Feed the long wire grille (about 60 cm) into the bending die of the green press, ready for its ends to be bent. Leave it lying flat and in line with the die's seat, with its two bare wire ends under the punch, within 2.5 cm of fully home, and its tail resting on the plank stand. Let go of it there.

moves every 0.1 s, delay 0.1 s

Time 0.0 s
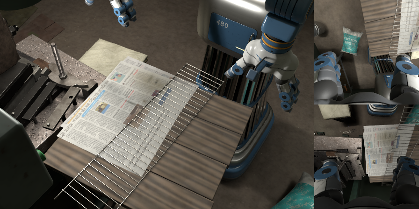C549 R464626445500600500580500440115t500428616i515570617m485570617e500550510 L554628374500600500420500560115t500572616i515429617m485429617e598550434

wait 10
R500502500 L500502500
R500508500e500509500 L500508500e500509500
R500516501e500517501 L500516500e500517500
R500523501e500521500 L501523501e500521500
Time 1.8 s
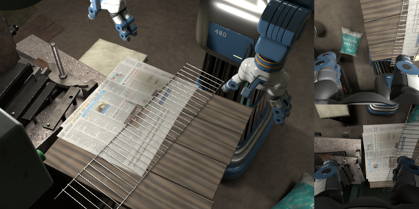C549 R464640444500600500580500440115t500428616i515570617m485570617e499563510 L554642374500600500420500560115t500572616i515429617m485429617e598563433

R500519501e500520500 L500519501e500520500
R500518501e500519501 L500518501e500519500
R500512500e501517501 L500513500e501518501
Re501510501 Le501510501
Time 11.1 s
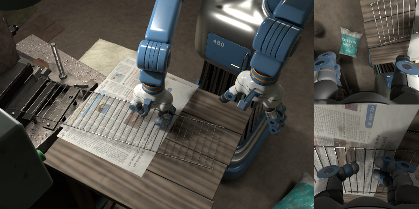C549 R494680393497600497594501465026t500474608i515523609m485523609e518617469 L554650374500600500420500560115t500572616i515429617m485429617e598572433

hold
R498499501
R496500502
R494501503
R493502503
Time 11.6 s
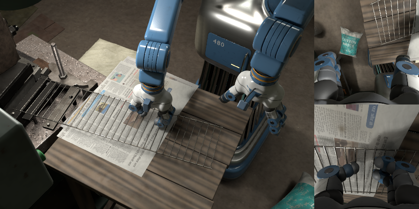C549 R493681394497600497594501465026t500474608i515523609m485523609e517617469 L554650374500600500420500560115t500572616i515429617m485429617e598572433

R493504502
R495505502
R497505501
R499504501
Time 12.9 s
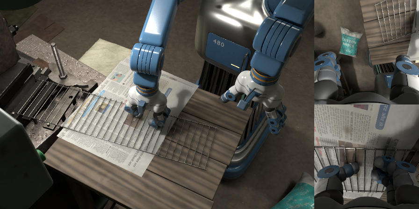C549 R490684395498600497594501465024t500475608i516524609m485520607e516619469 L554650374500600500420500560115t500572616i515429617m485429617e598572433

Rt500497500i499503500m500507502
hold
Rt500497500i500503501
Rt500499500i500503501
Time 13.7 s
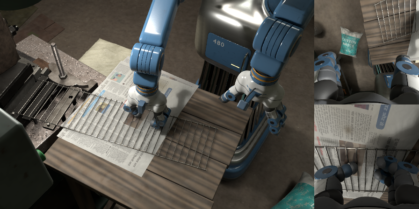C549 R490683395497600497594501465032t500472608i515528609m485527609e516619469 L554650374500600500420500560115t500572616i515429617m485429617e598572433

R500485500i500499500
R501478503t500495500i500504500m500505500
R503471508t500489502i500510502m500511502
R506465515t500487504i500513504m500513504
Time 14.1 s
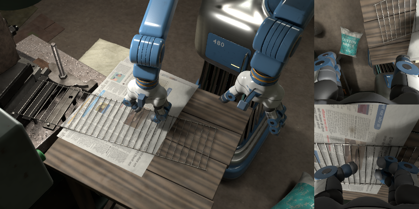C549 R490674396497600497594502465039t500469608i515530610m485530610e515610471 L554650374500600500420500560115t500572616i515429617m485429617e598572433

R510463523
R512464529
R513468533t500497501
R513474532
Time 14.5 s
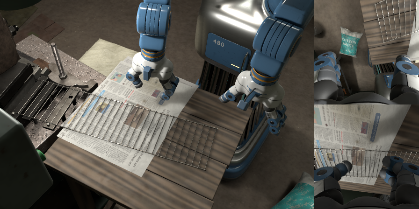C549 R495660406497600496594502465058t500459612i515540613m485539613e512592480 L554650374500600500420500560115t500572616i515429617m485429617e598573433

R511481527m500501500
R508488520
R505493512
R503496506
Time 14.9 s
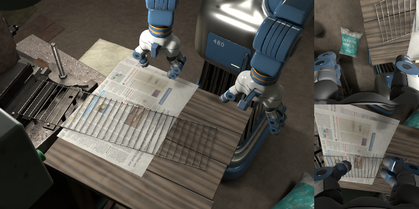C549 R499653417497600497594502465059t500458612i515540613m485540613e511576492 L554650374500600500420500560115t500572616i515429617m485429617e598573433

hold
hold
hold
R500500501
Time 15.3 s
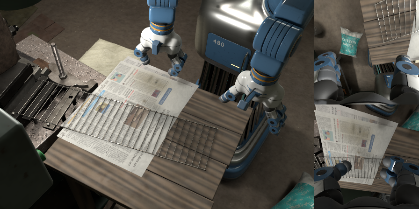C549 R499652417497600497594501465059t500458612i515540613m485540613e511576493 L554650374500600500420500560115t500572616i515429617m485429617e598572433

hold
hold
hold
hold
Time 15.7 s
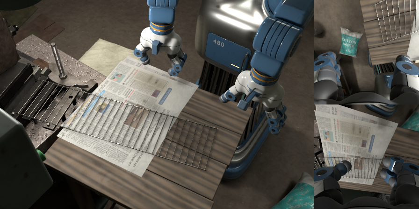C549 R499652418497600497594501465059t500458612i515540613m485540613e511576493 L554650374500600500420500560115t500572616i515429617m485429617e598572433

hold
hold
hold
hold
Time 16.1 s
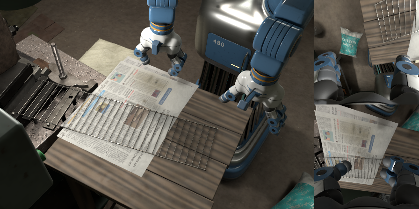C549 R499652418497600497594501465059t500458612i515540613m485540613e511576493 L554650374500600500420500560115t500572616i515429617m485429617e598572433

done
